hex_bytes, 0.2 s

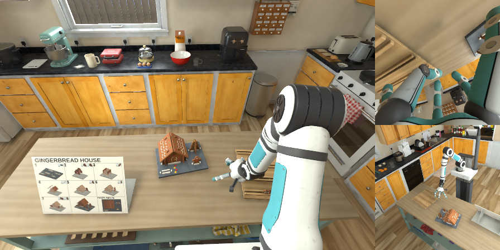R 246 821 526, -5 85 53, -6 -53 85, 43, tips 0 3 139, 112 -36 129, 25 34 147, -25 35 147, -112 -37 129. Base. Camera 1795, 0 68 73, 100 0 0

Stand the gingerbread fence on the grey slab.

5EA6E577F7FF7CA86CB99800800800800800800800800800800800800800800800800800800
